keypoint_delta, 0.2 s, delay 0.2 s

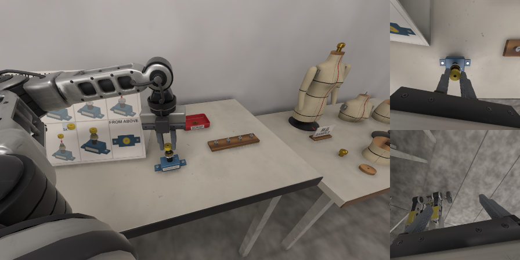R 445 250 -101, 0 100 0, 79 0 -61, 110. L -81 308 350, -1 100 0, 100 1 4, 24. Base. Head 38 36. Camera 398, 0 58 81, 100 0 0

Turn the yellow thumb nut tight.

R500500500 L500500500470500484530500516 B500500500 E499500
